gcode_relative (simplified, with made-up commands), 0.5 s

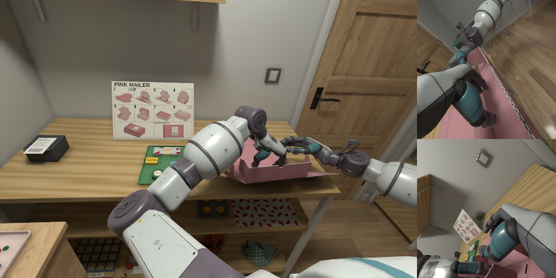R 773 -74 147, -1 100 -3, 99 1 -15, 37, tips 21 30 153, 30 86 155, 6 87 154. L 693 34 97, 7 5 -100, -11 99 4, 70, tips 22 -13 153, 30 -103 155, 6 -103 155. Base. Camera 89 338 649, 82 -9 -56, -7 -100 6

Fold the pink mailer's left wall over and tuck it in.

T1 G91 G1 X0.0 Y0.0 Z0.0 A0.0 B0.0 C0.0 S36.4
T2 G91 G1 X-2.3 Y-0.1 Z-56.2 A0.8 B0.2 C0.0 S69.6
